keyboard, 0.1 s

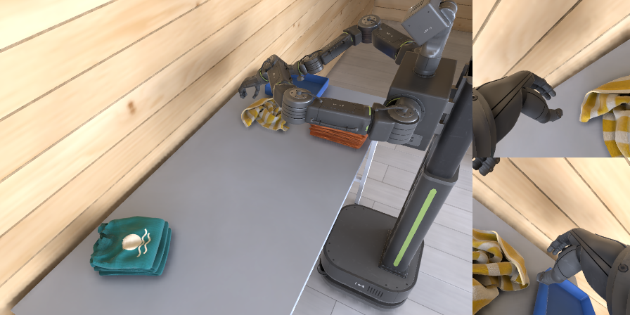R 153 844 1414, -36 91 18, -78 -40 47, 45, tips 13 8 105, 18 64 106, 4 67 106, -11 69 102, -23 71 92. L 19 812 1259, -10 99 5, 92 11 -37, 27, tips 13 -20 104, 18 -59 105, 3 -61 105, -11 -60 102, -23 -64 92. Base. Camera 981, -3 68 73, 100 5 0

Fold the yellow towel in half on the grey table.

R> f4 s3 e2 j1 x10 thumb 0 2 0 index 0 -3 0 middle 0 -4 0 ring 0 1 0 little 0 3 0 L> a2 f7 w2 q2 l1 x6 thumb -1 12 3 index 0 -6 2 middle 0 -1 1
